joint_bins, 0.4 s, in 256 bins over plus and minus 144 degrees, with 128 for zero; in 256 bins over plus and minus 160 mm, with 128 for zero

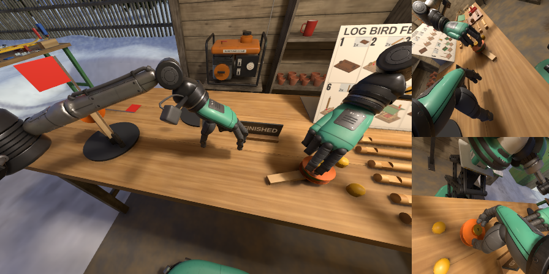R joints 125 57 -109 99 136 -91 -99, 451 -207 52, -1 0 -100, -74 68 1, 39, tips 15 20 124, 24 74 125, 7 74 125, -10 40 66, -22 40 59. L joints 95 49 -72 114 99 -66 -20, 470 39 58, 0 0 -100, -13 99 0, 86, tips 15 4 125, 24 -97 125, 6 -97 126, -10 -40 66, -21 -40 59. Torso joints 124. Base. Head 11 30. Camera 215 18 355, 67 17 -72, 19 -98 -6

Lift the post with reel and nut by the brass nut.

128 128 128 128 128 128 128 102 128 128 128 128 128 128 128 128 128 128 128 128 128 128 128 128 128 128 128 128 128 128 230 128 128 128 128 128 128 128 128 128 128 128 128 128 128 128 128 128 128 128 128 128
